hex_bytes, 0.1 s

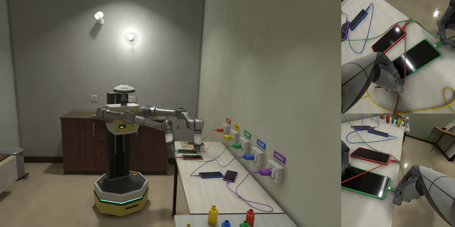R 57 684 1850, 32 95 6, -14 11 -98, 0, tips 19 45 123, 19 59 124, 7 49 68, -11 47 60. L 233 676 1870, -2 89 45, 0 -45 89, 0, tips 18 -40 122, 20 -55 121, 7 -47 80, -11 -44 72. Base. Camera 690, 1 19 98, 100 -4 0

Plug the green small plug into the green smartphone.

8068138048357F5777FF1800800800800800800800800800800800800800800800800800800FE38008008008007F2808800800800800800800800800800
